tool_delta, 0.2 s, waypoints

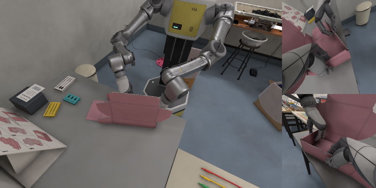R -4 641 547, 42 91 -1, 5 -4 -100, 0, tips 18 49 133, 24 63 134, 6 61 134, -11 59 131. L 121 648 448, 21 98 0, 98 -21 -4, 6, tips 17 -40 133, 24 -62 134, 6 -63 135, -11 -64 130. Base. Camera 1484, 5 74 67, 100 -6 0

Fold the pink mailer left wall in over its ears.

R500500500500500500500t499524488i498488495m500491495r501496499 L500500500500500500504t500502500i500497500m501497500r500497500 B499500500
